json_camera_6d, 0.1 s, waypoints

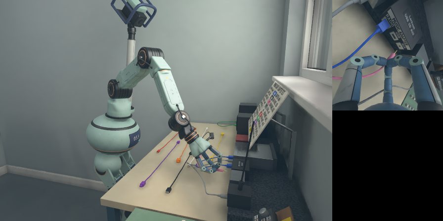R 207 242 923, 61 78 -11, -3 -12 -99, 1, tips 0 -10 133, 5 3 131, -8 6 133. Base. Camera 487, -3 -98 -21
{"arm": {"position": [0.207, 0.242, 0.923], "rotation": [0.792, -0.608, 0.055, -0.026, -0.123, -0.992], "gripper": 0.001, "thumb": [0.000, -0.010, 0.133], "index": [0.005, 0.003, 0.131], "middle": [-0.008, 0.006, 0.133]}, "base": [0.000, 0.000, 0.000]}

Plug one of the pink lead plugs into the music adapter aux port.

{"arm": {"position": [0.212, 0.243, 0.922], "rotation": [0.791, -0.610, 0.051, -0.032, -0.124, -0.992], "gripper": 0.000, "thumb": [0.000, -0.003, 0.129], "index": [0.001, 0.000, 0.128], "middle": [-0.002, 0.001, 0.128]}, "base": [0.000, 0.000, 0.001]}
